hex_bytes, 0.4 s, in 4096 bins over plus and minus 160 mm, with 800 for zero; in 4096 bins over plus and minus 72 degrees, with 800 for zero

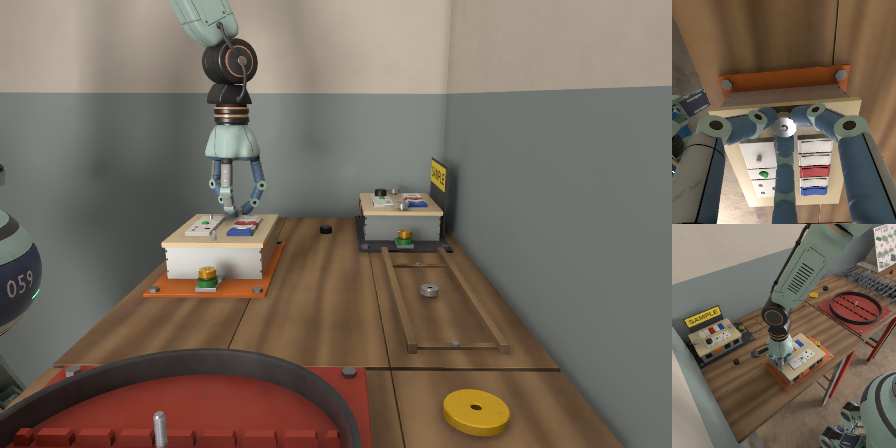R -181 194 894, -1 100 0, 81 0 -58, 18, tips 0 -16 146, 15 7 145, -15 10 146. Base. Camera 271, 0 24 97, 100 0 0

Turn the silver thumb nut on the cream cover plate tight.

8008008007FF8048ACFA78008467C47A47DB7A78527BF7A8800800800
